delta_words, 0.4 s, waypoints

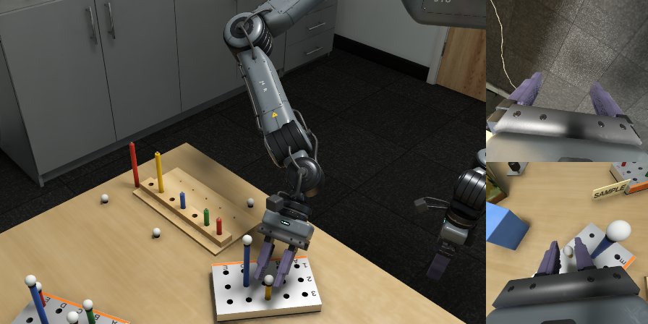R 60 766 671, -35 67 -66, -89 0 46, 31. L 466 891 837, -16 99 -5, 45 12 88, 94. Base. Camera 1594, 1 59 81, 100 -1 0

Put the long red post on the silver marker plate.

R right 5 up 60 away 55 cw 4 L right 0 B500500500
